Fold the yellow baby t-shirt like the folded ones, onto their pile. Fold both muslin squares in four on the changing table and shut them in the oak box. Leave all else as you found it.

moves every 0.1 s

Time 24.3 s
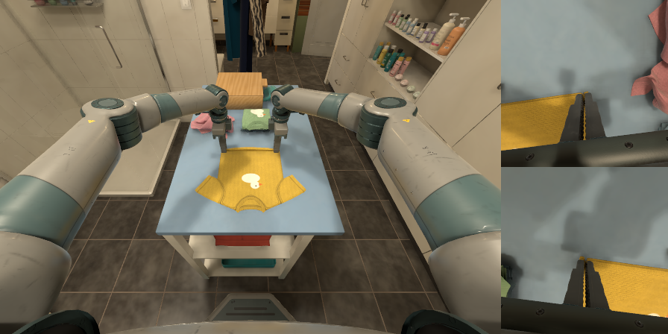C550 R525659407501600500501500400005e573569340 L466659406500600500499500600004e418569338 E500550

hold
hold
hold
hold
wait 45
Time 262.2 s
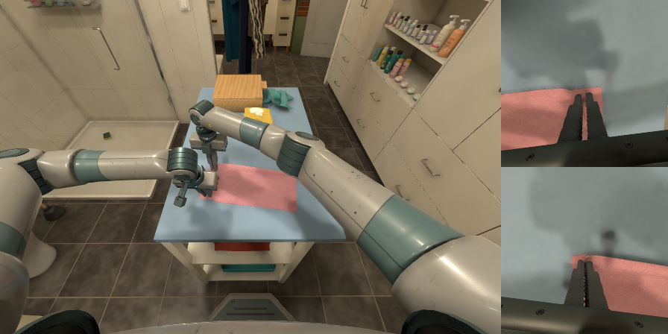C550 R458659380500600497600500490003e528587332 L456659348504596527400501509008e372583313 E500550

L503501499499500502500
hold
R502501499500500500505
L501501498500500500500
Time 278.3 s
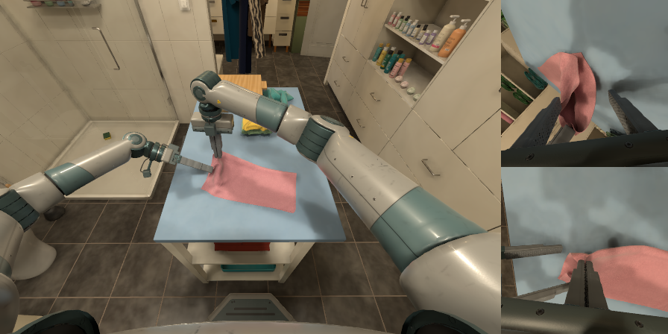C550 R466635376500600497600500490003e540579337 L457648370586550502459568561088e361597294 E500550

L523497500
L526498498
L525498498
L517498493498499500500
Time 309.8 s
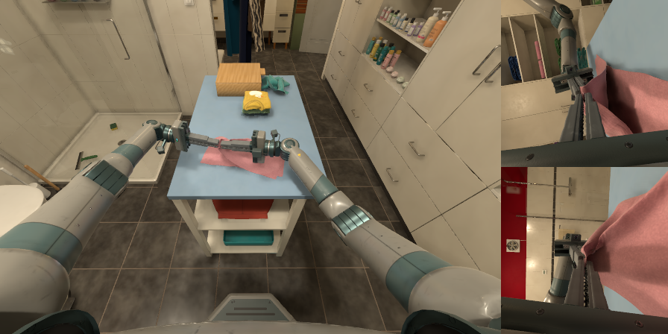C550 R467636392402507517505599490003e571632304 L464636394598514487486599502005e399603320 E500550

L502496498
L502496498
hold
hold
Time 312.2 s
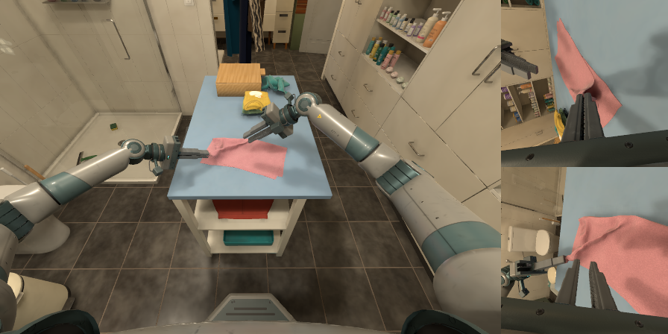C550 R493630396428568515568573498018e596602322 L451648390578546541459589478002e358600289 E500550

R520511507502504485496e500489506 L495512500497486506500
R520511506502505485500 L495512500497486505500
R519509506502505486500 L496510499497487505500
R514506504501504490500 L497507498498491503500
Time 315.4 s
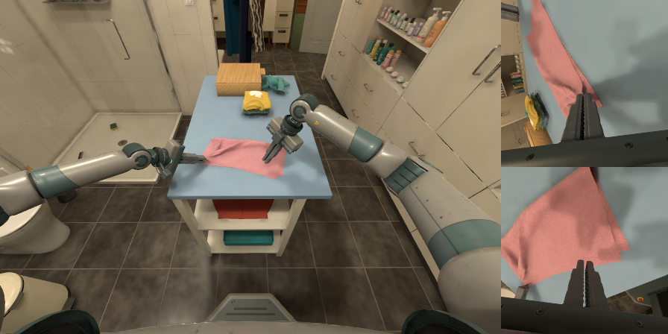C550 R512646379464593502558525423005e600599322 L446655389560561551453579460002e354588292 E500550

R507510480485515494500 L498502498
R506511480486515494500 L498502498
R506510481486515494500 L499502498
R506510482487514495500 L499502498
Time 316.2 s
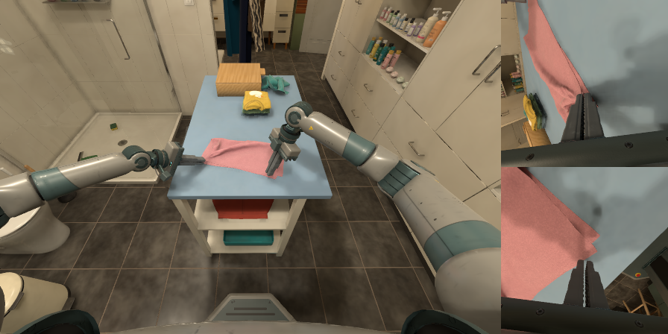C550 R515654370472595488538500408005e597601322 L445657389560561551453579461002e354588291 E500550

hold
R502504499
hold
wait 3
R501502500
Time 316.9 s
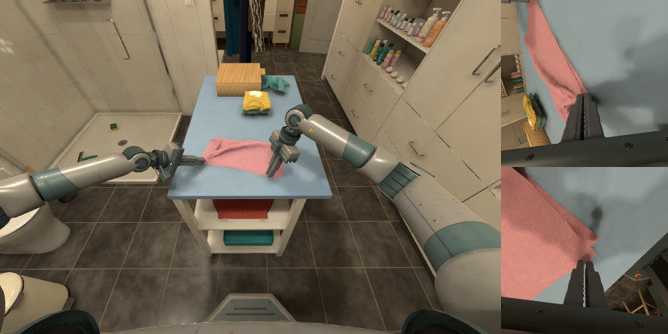C550 R515656370472595488538500408005e597602321 L445657389560561551453579461002e354589291 E500550

R502505501 L501502499
R503507502
R504507502
R505504502
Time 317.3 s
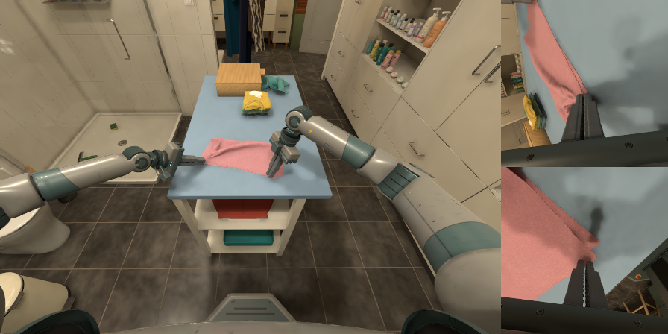C550 R516658370472595488538500408005e597603321 L445657389560561551453579461002e354589291 E500550

R507502502
R509500502
R510500501
R510500501
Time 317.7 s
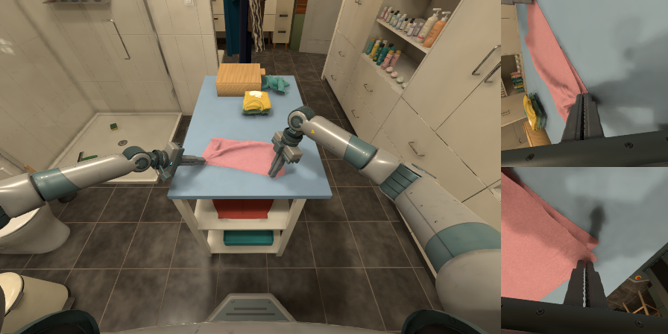C550 R518658371472595488538500408005e598603320 L445657389560561551453579461002e354589291 E500550

R509500501
R509500501
R509500502
R510500502
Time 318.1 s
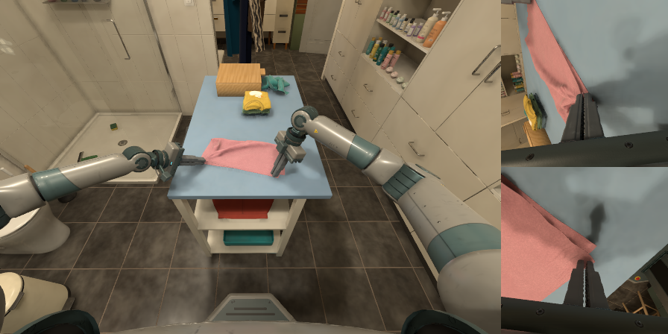C550 R521658372471595488538500408005e600602320 L445657389560561551453579461002e354589291 E500550

R510500502
R510500501 L501502499
R510501501
R510501501
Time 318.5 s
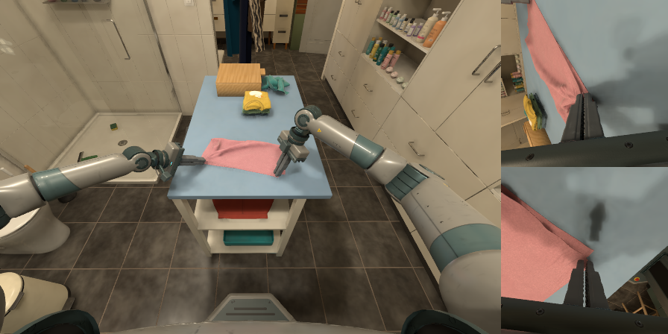C550 R523658373471595488538500408005e602602319 L445657389560561551453579461002e354589291 E500550

R509500502
R507500501
hold
hold
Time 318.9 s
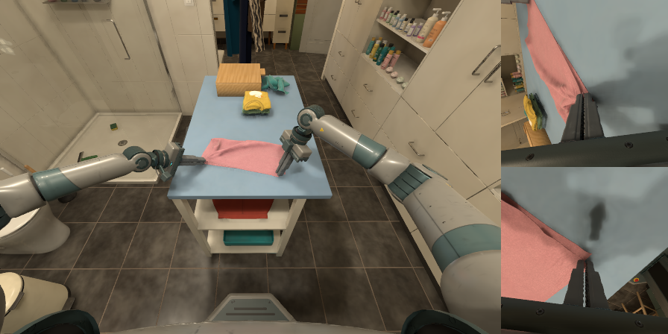C550 R526658373471595488538500408005e603602319 L445657389560561551453579461002e354589292 E500550

hold
R498501499
R496501499
R493501499 L500501499
R492501499 L501501499499500501510
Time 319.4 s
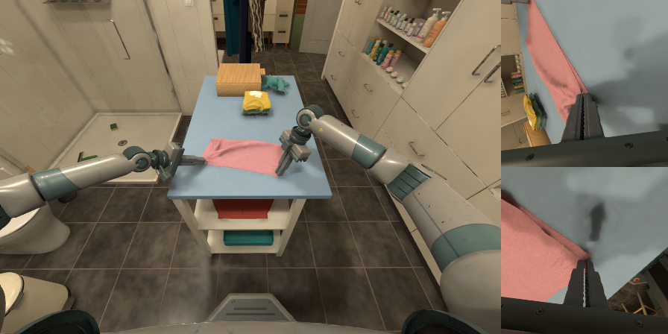C550 R525658373471595488538500408005e602602319 L445657389560561551453579461002e354589292 E500550

R493501499 L502498500499500501509
L502500500499500501510
L504497501
L503497500499500501506
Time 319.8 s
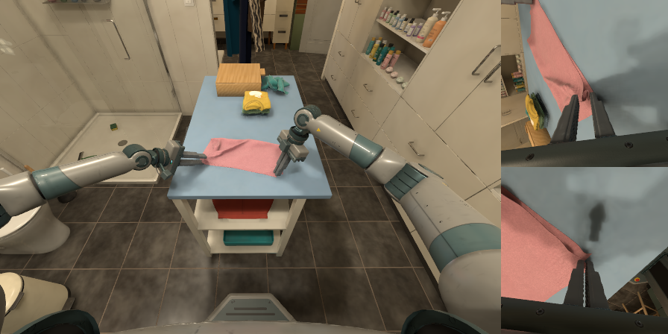C550 R523658373472595488538500408005e601602320 L446655390560561552453579461021e354589292 E500550

L498496496
L492496491
L487494487
L487493486
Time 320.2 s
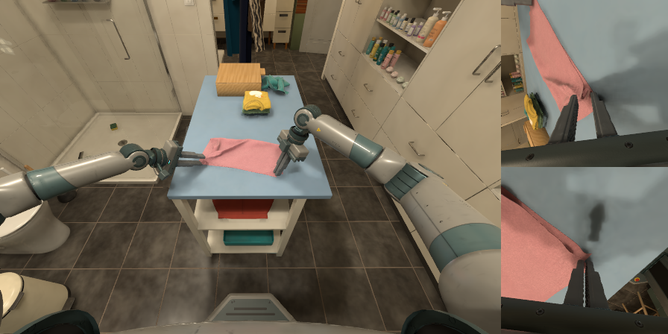C550 R523658373472595488538500408005e601602319 L444654388560562551453579460024e352587290 E500550

L495488491498497502500
L502485498495493505503
L510480504493489507500
L510480506493488507500e511495519
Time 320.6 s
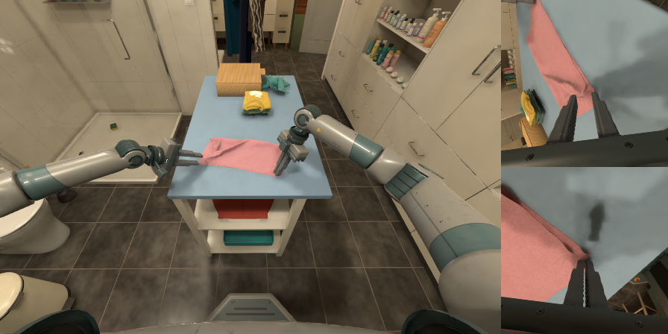C550 R523658373472595488538500408005e601602320 L443650386554566552452575454027e352585290 E500550

R500501499 L507485505496491505500
hold
hold
hold
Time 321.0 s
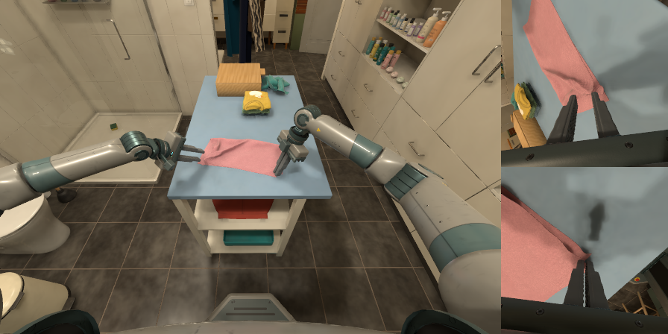C550 R523658373472595488538500408005e601602319 L444647388547570553453571447027e353584293 E500550

hold
hold
L501499499
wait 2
L504503502
R500502499 L507508504
L510512506
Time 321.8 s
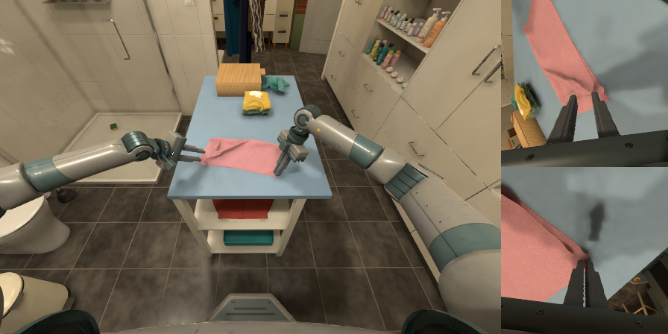C550 R523658373472595488538500408005e601602320 L445648389547570553453571448027e354585294 E500550

L510513506
L507512504
L504512502
L501511500
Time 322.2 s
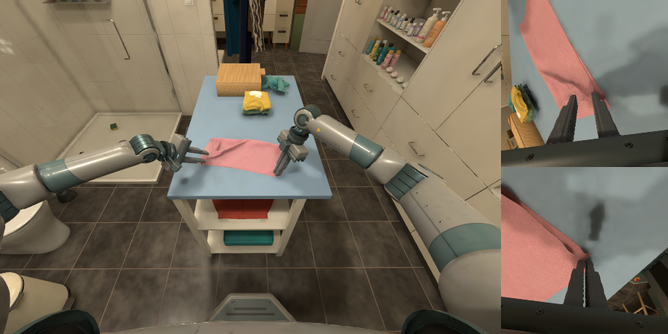C550 R523658373472595488538500408004e601602320 L448652390547570553453571448027e357588296 E500550

L500511499
L498507499
L496503499
L493501498
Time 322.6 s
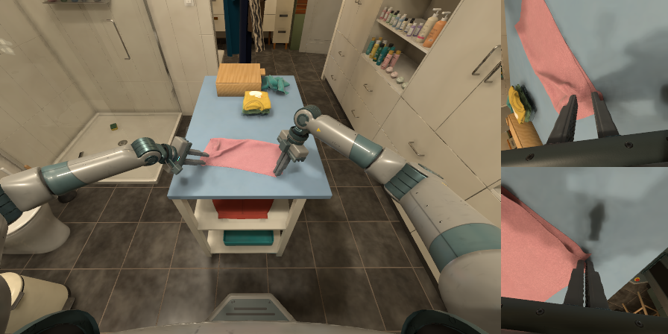C550 R523658373472595488538500408005e601602320 L447655391547570553453571448026e357589295 E500550

L491501498
L491501498
L491501498
L491501499499500501500
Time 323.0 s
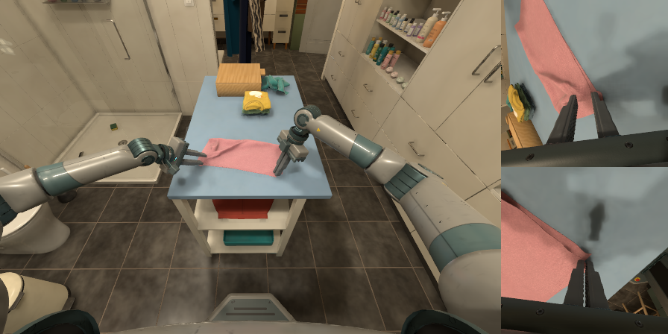C550 R523658373471595488538500408005e601602320 L445655390547570553453571448026e356589294 E500550

L490501499
L490501499
L492501499
L497500499
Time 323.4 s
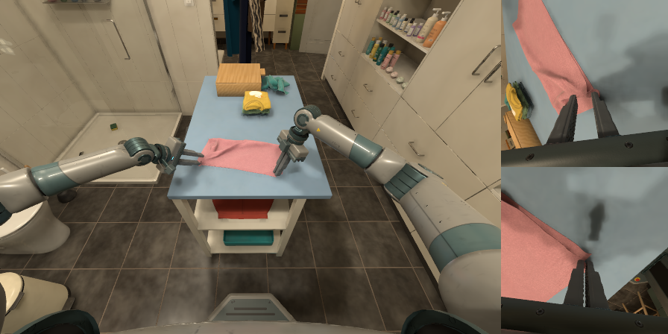C550 R523658373471595488538500408005e601602320 L442655390547571553453571447026e354587293 E500550

L503499499
L506492500
L508483502
L507475504
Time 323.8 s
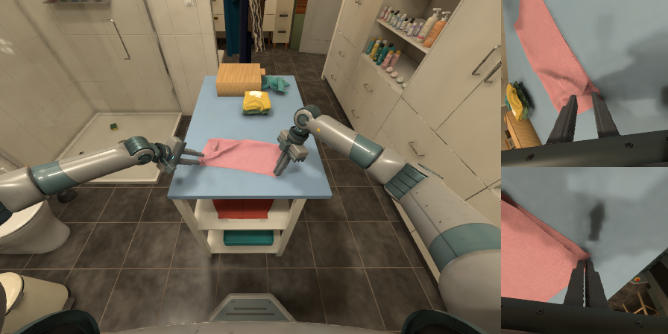C550 R523658373472595488538500408004e601602320 L443653390547571553453571447027e355587294 E500550

L507474504e502489509
L505482503e501490507
L503490501
hold
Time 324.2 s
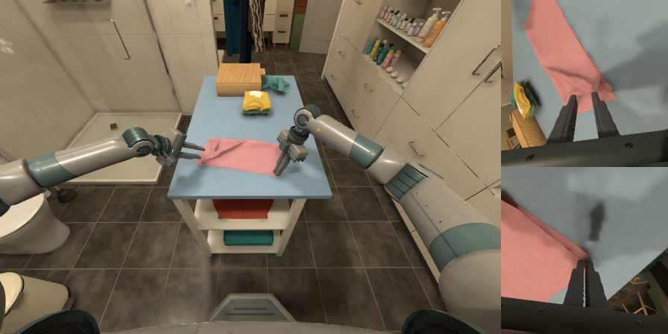C550 R523658373472595488538500408005e601602320 L444647392547571553453570447027e355584295 E500550

hold
hold
L507501507
L513502515
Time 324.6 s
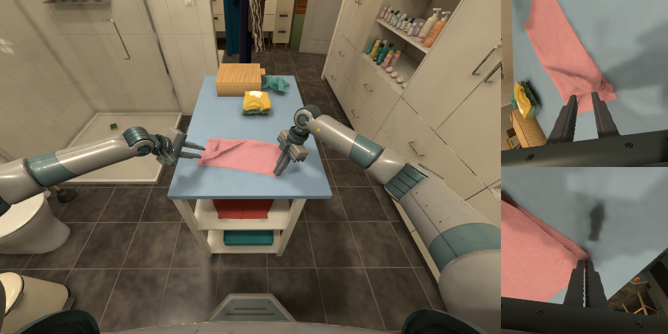C550 R523658373472595488538500408005e601602320 L445647393547571553453571447027e355584296 E500550

L518503522
R500501499 L518503523
L514506517
L509509509
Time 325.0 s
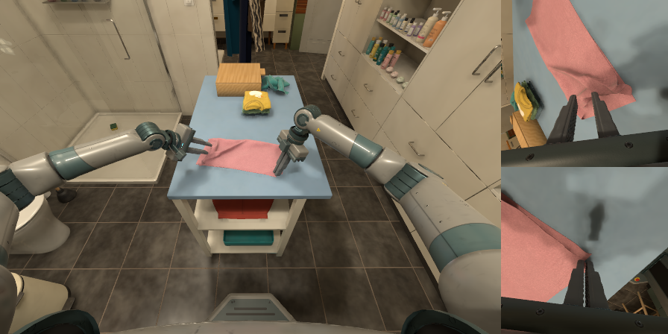C550 R523658373472595488538500408005e601602319 L450648399547571552453570447027e361586302 E500550

L504512503
L503513501
L502514502
L502513502
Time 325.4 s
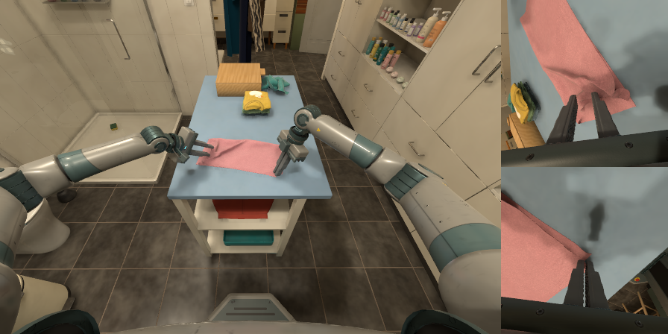C550 R523658373472595488538500408005e601602319 L451653401547571553453571447027e363589303 E500550

L502509501
hold
hold
hold
R501501495500498500500 L500501491500498500500
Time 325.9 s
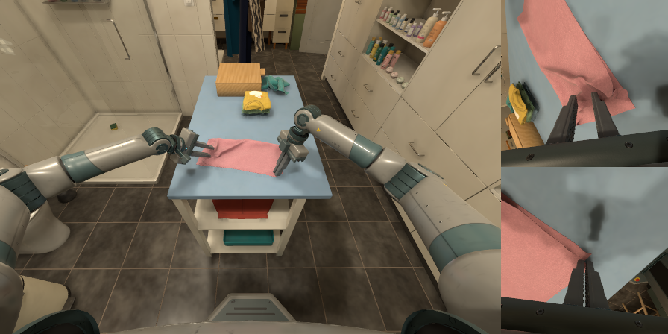C550 R523658373472595488538500408005e601602320 L452655401547571553453571447027e364590304 E500550

R502501492500497500500 L500501483500496500500
R503501488500495500500 L499501475500495500500
R503501487500495500500 L499501473500495500500
R503501487500494500500 L499502472500495500500e491506486
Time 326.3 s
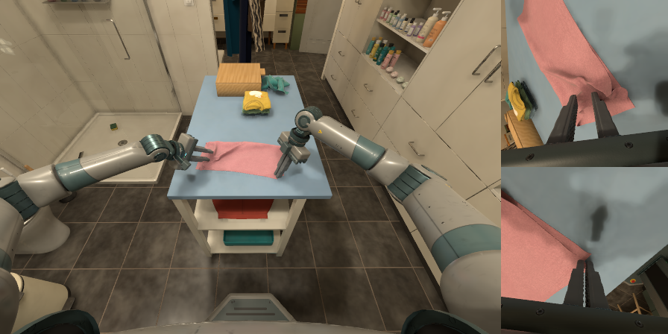C550 R524658370472595487543500410005e602602319 L451654394544570556456571445026e361592299 E500550

R503501487499494500500 L499502473500495500500
R503501487499494500500 L499502473500495500500
R503501487499495500500 L498502473499494500500
R503501487500495500500 L499502473499494500500
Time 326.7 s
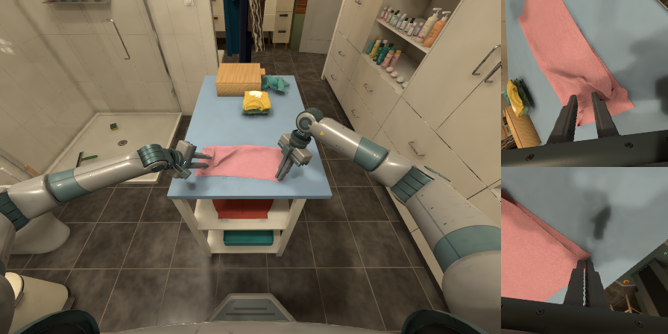C550 R525658367473595485549500413005e604602318 L451654386541570559460571443026e358594294 E500550

R503501486500495500500 L498502473499494501500
R503501487500494500500 L499502473499495501500
R502501487499494500500 L499502473499495501500
R502501487499494500500 L500502473499495500500
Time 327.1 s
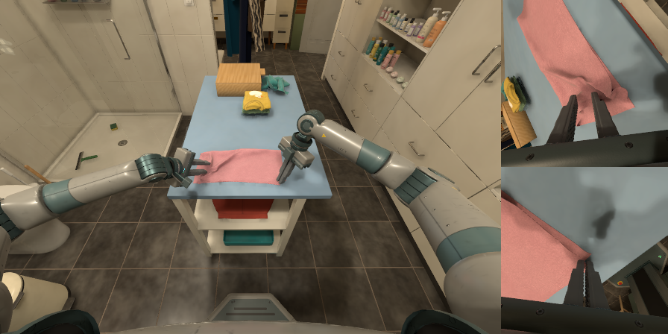C550 R526658363474595484554500416005e606602316 L451654377537571561463571440026e357597289 E500550

R502501487499494500500 L500502472500495500500
R503501487500495500500 L500502472500495500500e497507488
R503501487500495500500 L500502472500494500500
R503501487500495500500 L499502473499494500500
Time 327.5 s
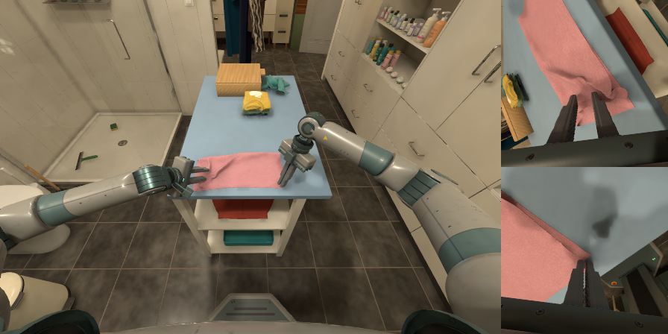C550 R527658359475595482559501419005e607603315 L451655369533570563467571438026e355600284 E500550

R502501488499494500500 L499502473499494500500
R502501488499494500500 L499502473499495501500
R502501488499495500500 L500502474499495501500
R502501491500496500500 L500502481
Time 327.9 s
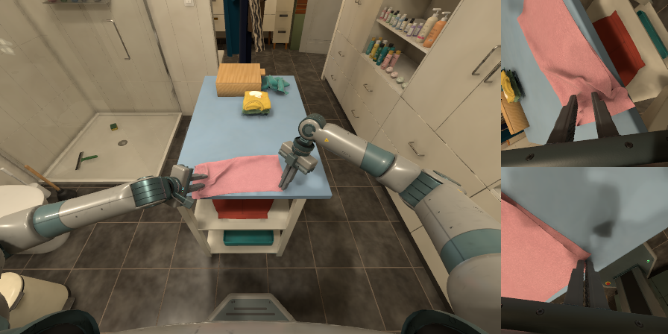C550 R528658356476595480564500423005e609603315 L450655361529570565471571436026e355603280 E500550

R501501494
L500502496500499500500
hold
hold
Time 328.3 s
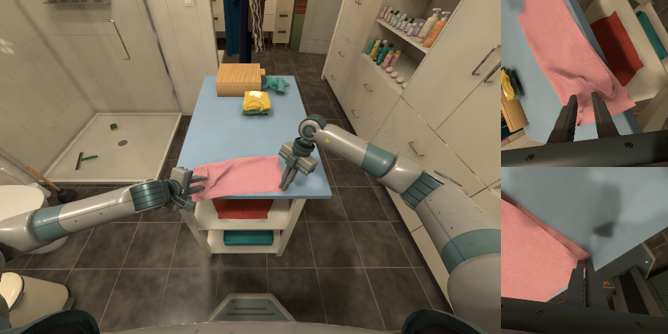C550 R528658355476595480565501424005e609603314 L450655360528570566472571436026e355604279 E500550

hold
R500501497 L501502494
R500501496 L501502491
L501502490
hold
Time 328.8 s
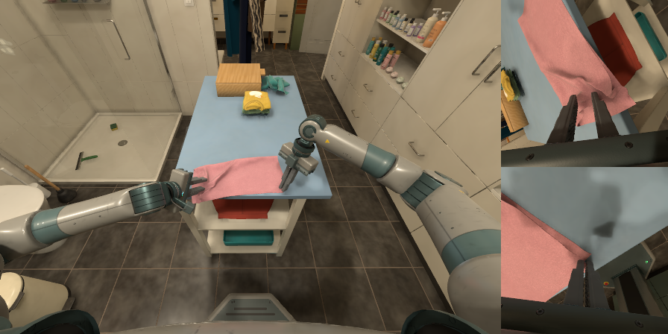C550 R528658355476595480565501424005e609603314 L451655358529570566472572436026e354604278 E500550

hold
hold
hold
R495488499499500500506 L496491495504498501508e497498497
R489475501500499499508 L492481492509497501510e494499490
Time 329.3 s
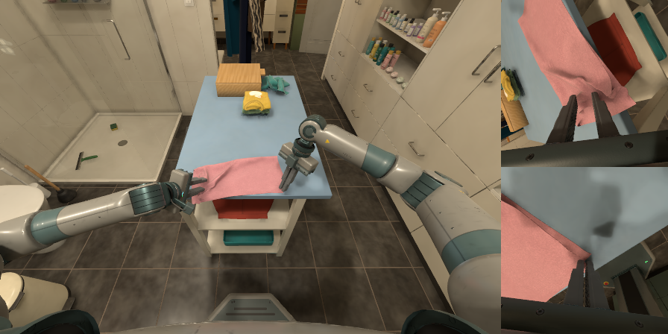C550 R528658354476595480565500424011e609603314 L451654357528569566472572437034e354604278 E500550

R480468505504495499500 L490480487511496501500e493502484
R473471508509489498500 L492482486511496500500e495506482
R467480511511485498500 L496491484509496500500e499510483
R463486513512484498505 L499498484509496500504e502514483
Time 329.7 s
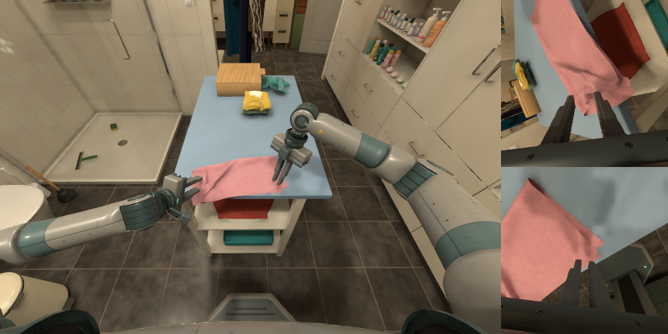C550 R521649356479596484570503429013e603598320 L448648353525562575474578444036e352605272 E500550

R461489515513484498500 L500502484509496500500
R461489515513484498500 L501503484509496500500
R460488515513483498500 L501503483508496500500
R460488514513483498504 L501503483508496500504e507521477
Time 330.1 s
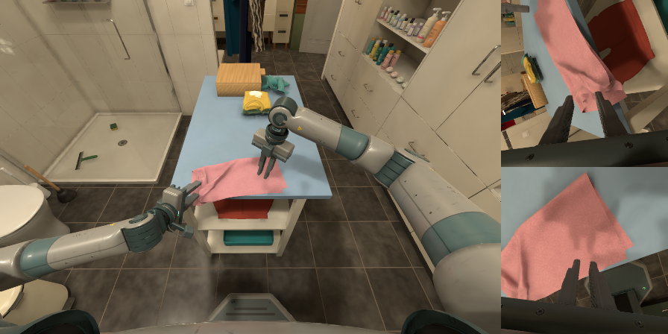C550 R506645362484599496584511447018e591595327 L448649348521553582477584452040e353611266 E500550

R460489514513484498500 L501504483508497500500e508522473
R460489515513484499503 L501504483508497500500e508523470
R460490515513484499500 L501504484509496500500e509523470
R459491514512484498500 L501504486509496500500e510521471
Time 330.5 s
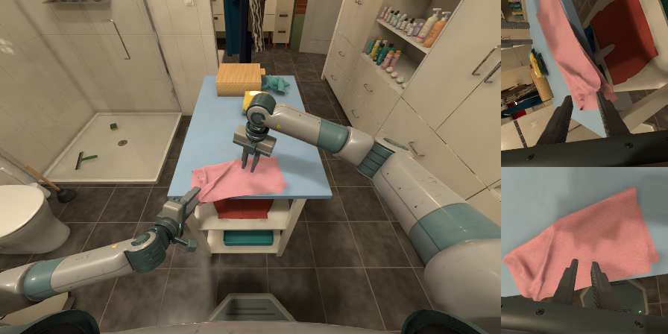C550 R492642367486599507593516467025e580591333 L448651342518545587478588459044e356619256 E500550

R458494512510484497500 L500504488508497500500e511518473
R456497511506485496500 L501505490506498500503e509516475
R454500510504485495500 L500506493506498501500e509515477
R453502509503486495503 L501507494506498501500e510515479
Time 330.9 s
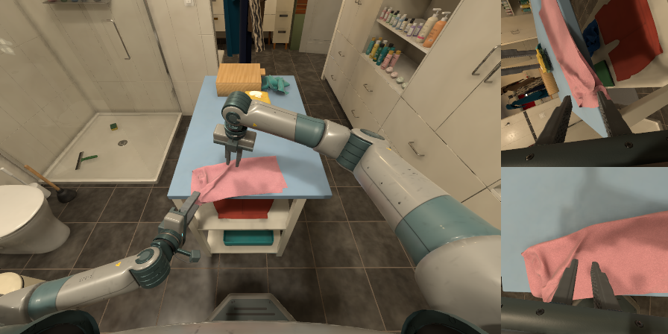C550 R477641372488598513598514486025e565587336 L448653339515538591480592465047e359624247 E500550

R452503508503486495500 L501507495506498501500e511514479
R453503508503486495500 L501507495505498500500e511513479
R453503508503485494500 L501506495505498500500e511512478
R453503509503485494500 L500506496506498500503e512512478
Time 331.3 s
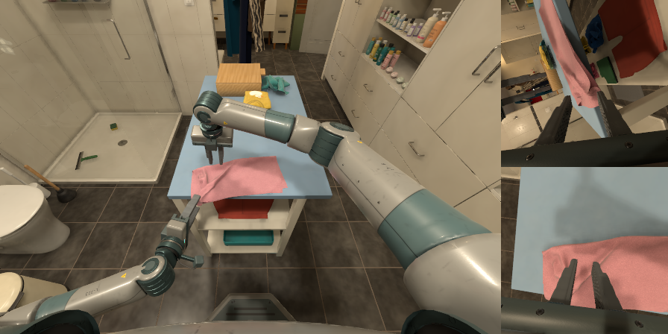C550 R461642375493599514600507503028e546583337 L448655338512532594480593471047e363629239 E500550

R455505508503486495500 L500505496506498500500e512512479
R459506507503487495503 L500505496505498501500e512511480
R467509505503491497500 L501503497e510509484
R474511504 L501503498502499500500e508506487
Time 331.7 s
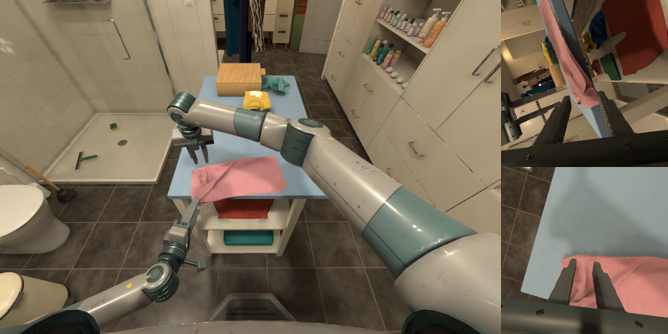C550 R448644377497599516599501517031e528579335 L448657337510527596480595475050e367633232 E500550

R481515502501498500500 Le505504493
R485516501 L502501500
R491512500
hold
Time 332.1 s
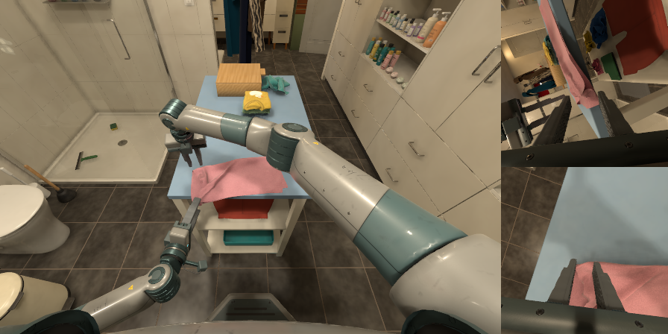C550 R440650378497599516598500520031e520581332 L448658337510526596480595477050e368634230 E500550

hold
R501499499
hold
R501500498 L500500499500500501516
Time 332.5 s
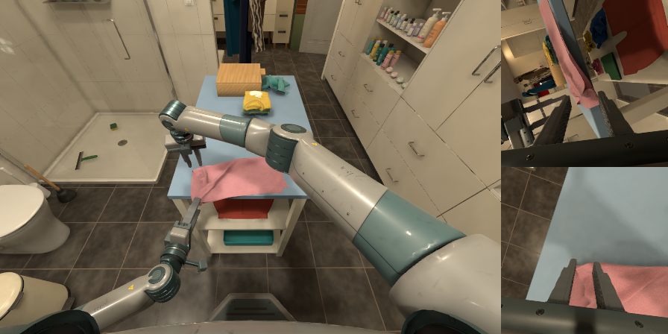C550 R440650379497599517598500520031e520581332 L448658337510526596480595477050e368634230 E500550

R500504493 L501506502e505503495
R499509488 L501512505e511507490
R499512488 L503511511500500500500e512509495
R500513493 L503506516e510509505
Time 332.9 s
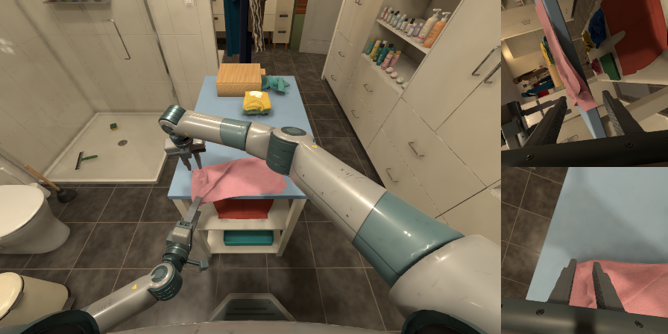C550 R439653376497599517598500520031e520583331 L448661339510526596480595477066e371636228 E500550

R501512497 L503501522e511509509
R501511499 L503499523500500500489e513510507
R501508499 L502498515e510507503
R501505499 L501496506500500500489
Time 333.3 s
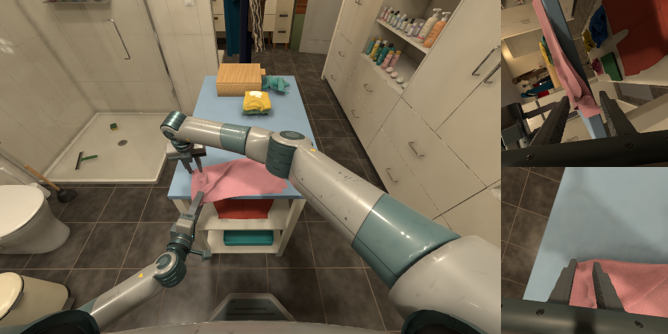C550 R439657375497599517598500520031e520585330 L449662346510526596480595476055e375639230 E500550

R501503499 L500495499
R501502499 L499494498500500500490
R501502499 L498495498
R501502499500500500496 L498495498500500500490
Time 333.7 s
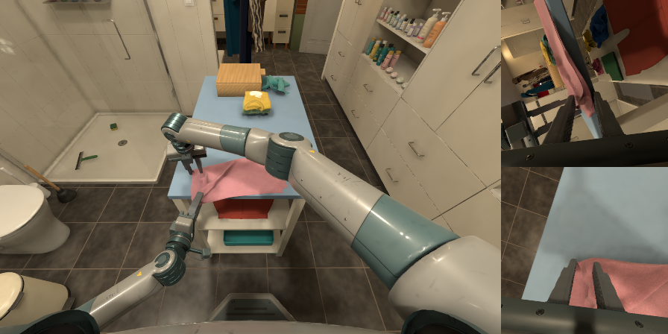C550 R439659376497599517598500520031e520586330 L448660346510526596480595476034e375639230 E500550

L499496497
R501500499500500500496 L500497497500500500490
L500498497500500500490
L499499498500500500493
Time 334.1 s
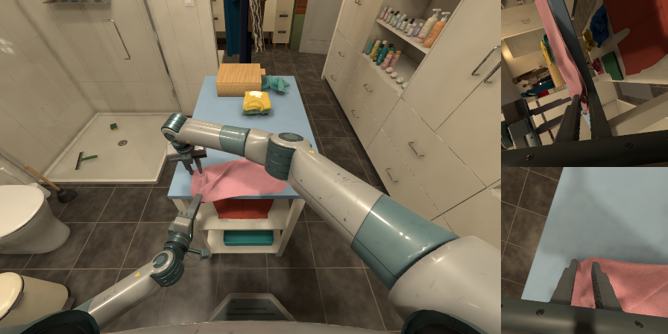C550 R439659376497599517598500520027e519586330 L448659346510526596480595476014e374638230 E500550

R501500499501500501496 L499500498
L499501498
R501500499500500500496 L500502498
R501500499500500500500 L500502498
